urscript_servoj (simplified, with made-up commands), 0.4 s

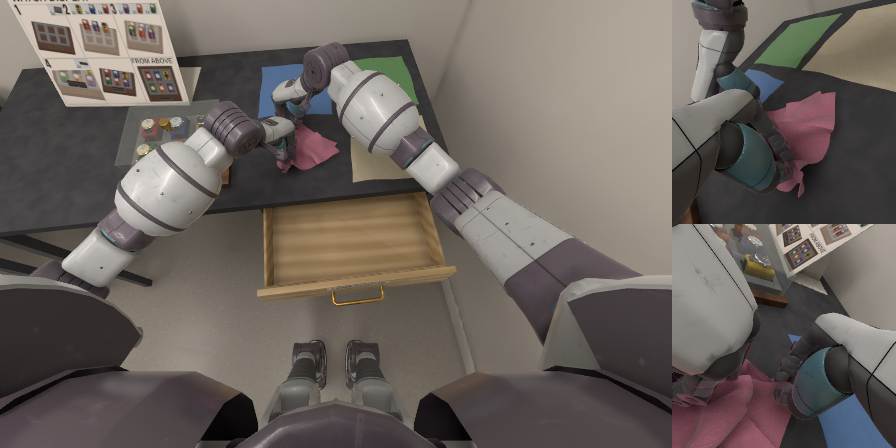R joints 51 10 -48 77 47 -65 -17, 723 132 880, 1 0 -100, 50 86 1, 0, tips 22 52 150, 30 71 154, 6 69 153. L joints 27 39 -37 116 28 -69 27, 591 144 883, 2 -1 -100, -94 34 -2, 0, tips 20 -50 152, 29 -68 155, 6 -66 152. Torso joints 565. Base. Head 0 66. Camera 92 0 1522, 41 0 -91, 0 -100 0
right: servoj([0.8821, 0.1704, -0.8405, 1.3475, 0.8219, -1.1350, -0.3041])
right: rq_move(255)
right: set_thumb([0.022, 0.052, 0.150])
right: set_index([0.030, 0.071, 0.154])
right: set_middle([0.006, 0.069, 0.153])
left: servoj([0.4756, 0.6882, -0.6453, 2.0187, 0.4863, -1.1991, 0.4673])
left: rq_move(255)
left: set_thumb([0.020, -0.050, 0.152])
left: set_index([0.029, -0.068, 0.155])
left: set_middle([0.006, -0.066, 0.152])
set_torso([0.565])
set_base([0.000, 0.000, 0.0000])
set_head([-0.0001, 1.1502])

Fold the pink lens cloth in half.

right: set_thumb([0.024, 0.069, 0.143])
right: set_index([0.029, 0.058, 0.148])
right: set_middle([0.007, 0.065, 0.151])
left: set_thumb([0.025, -0.072, 0.143])
left: set_index([0.029, -0.052, 0.148])
left: set_middle([0.007, -0.062, 0.150])
set_head([-0.0028, 1.1506])
